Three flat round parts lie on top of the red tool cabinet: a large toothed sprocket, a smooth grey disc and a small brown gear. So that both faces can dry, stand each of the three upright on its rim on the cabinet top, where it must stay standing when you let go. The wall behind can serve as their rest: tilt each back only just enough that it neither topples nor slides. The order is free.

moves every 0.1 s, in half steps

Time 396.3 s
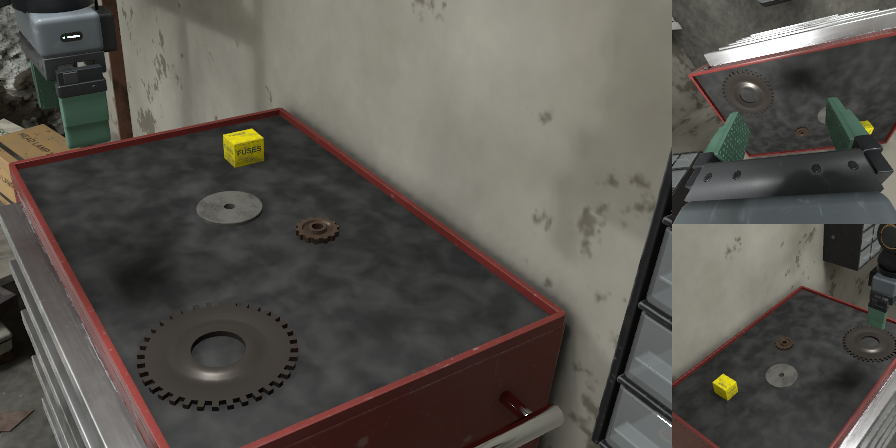C530 R438575420500600500449500586094e359527389

hold
R504504507500496500500
R509512517500488500500
R518524531499478501500
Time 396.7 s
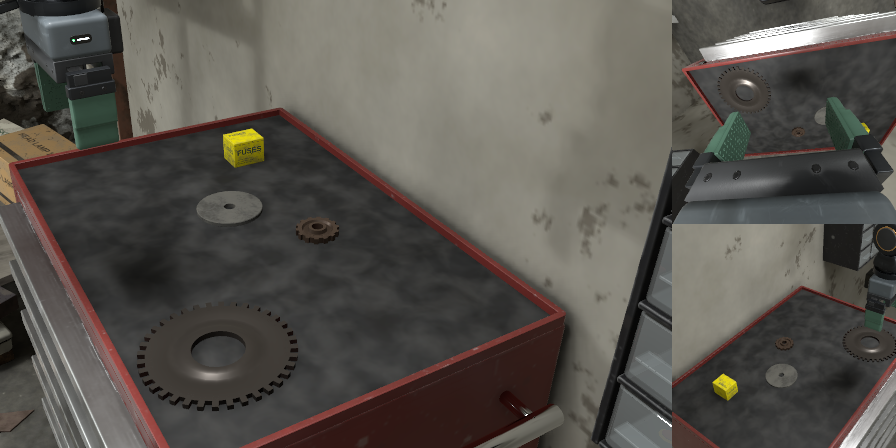C530 R439577423499600500444500583094e361527389

R526536542500470503500
R537548557500460503500
R544560573501450501500
R546568583501442501500
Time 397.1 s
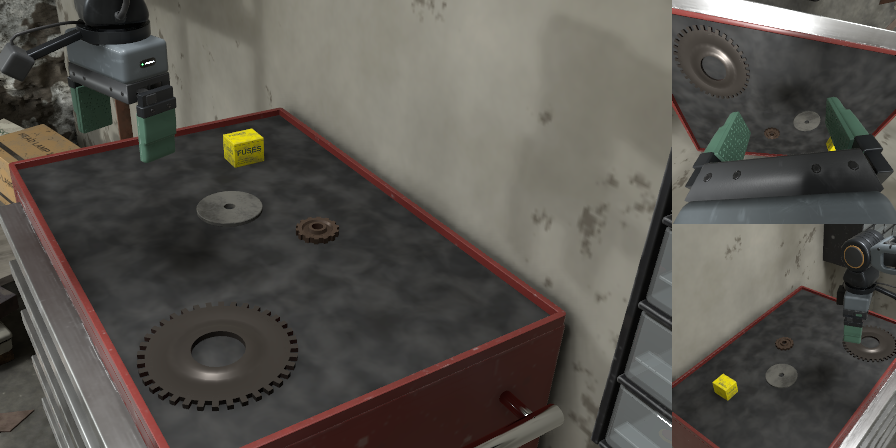C530 R447589436497600500420498560094e371531396

R547574587500438500500
R547576587500438500500
R547576587501438499500
R547578587503438497500
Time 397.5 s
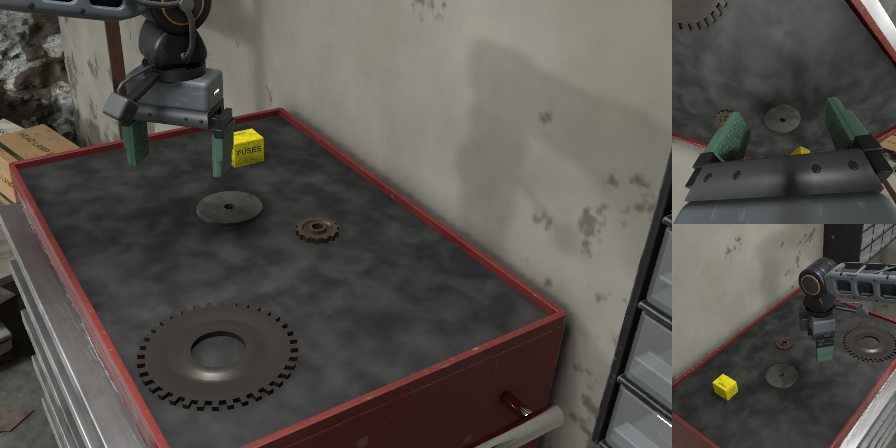C530 R457605455498600498401498517094e386542409

R546580585503438497500
R540578580503442497500
R534572571503446497500
R524558553503458497500
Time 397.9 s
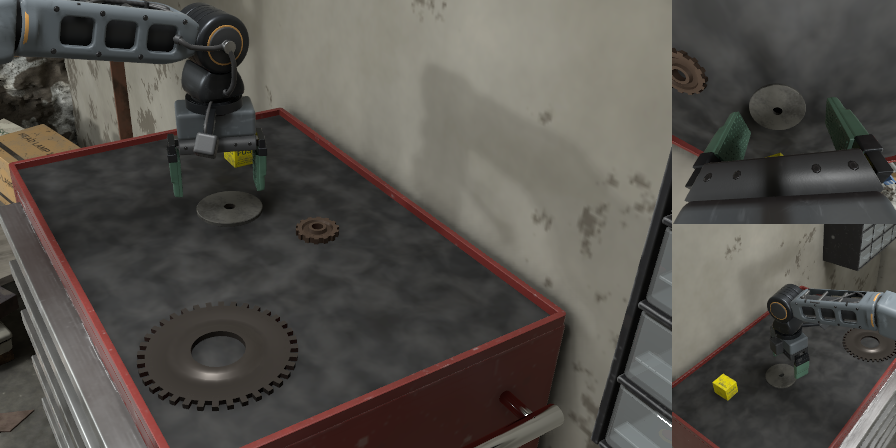C530 R465621472499600499403499475094e397558421

R515544536501472499500
R507526518501484499500
R504512507
R501502501501498499500
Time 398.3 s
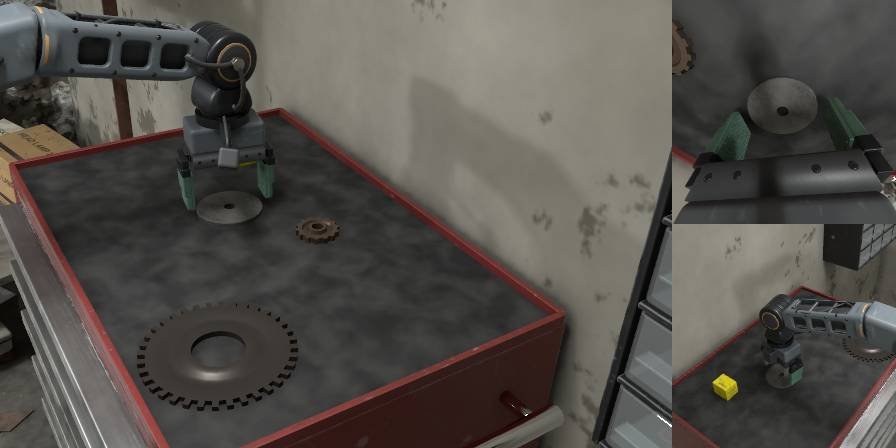C530 R466626476500600500406500465094e400564424

hold
R500500500
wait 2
R501506501
R501514504
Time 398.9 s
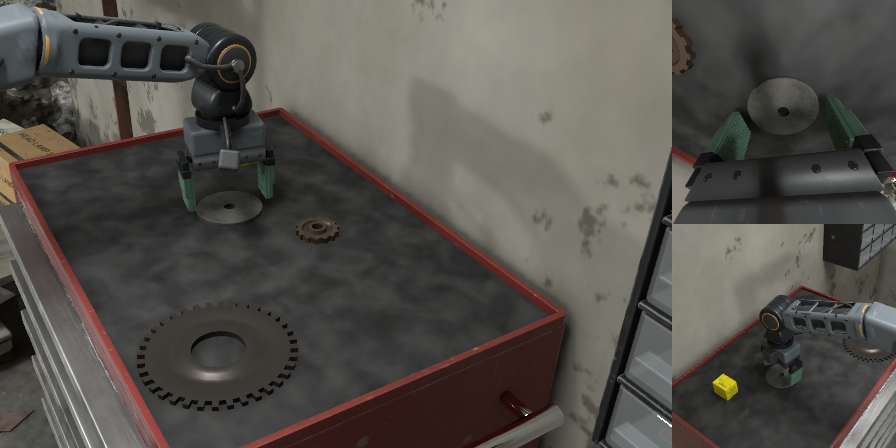C530 R466627476500600500406500465094e400564424

R501520504
R501522501
R500518500
R500512500
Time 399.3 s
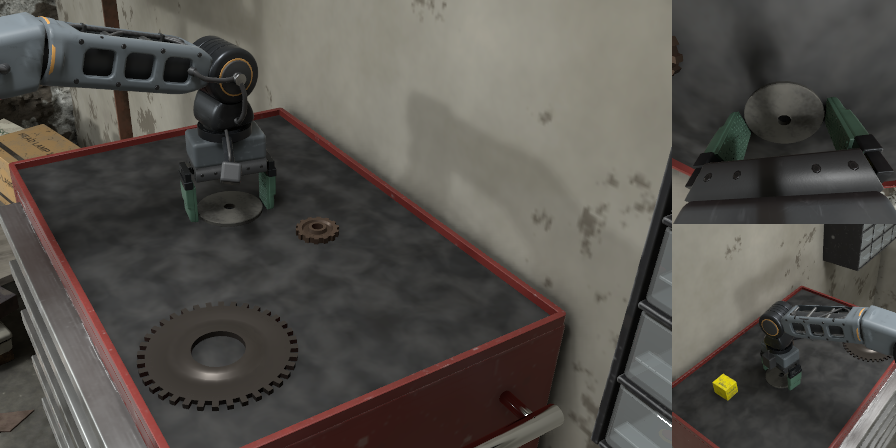C530 R466632476500600500406500465094e400566425

R500506500
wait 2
R500504500500500500460
R500504500500500500460
R500504500500500500460
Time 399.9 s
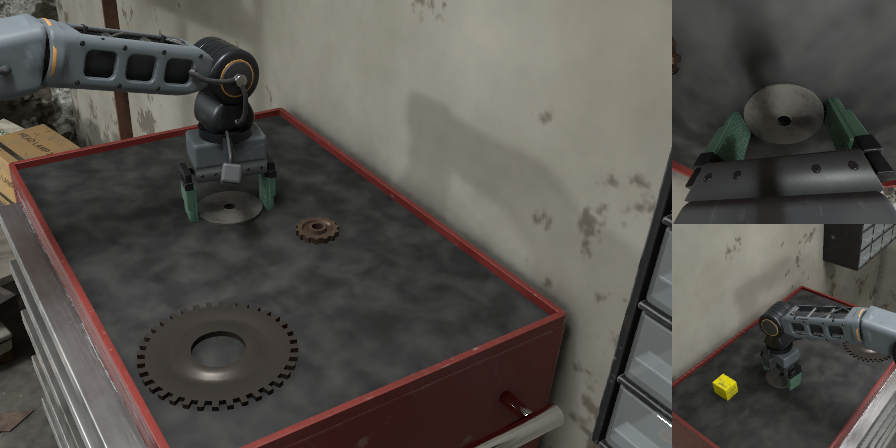C530 R466632476500600500407500465094e401566425

hold
hold
R500504500500500500460
R500504500500500500490
R500504500500500500490
R500504500500500500490
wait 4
R501490501
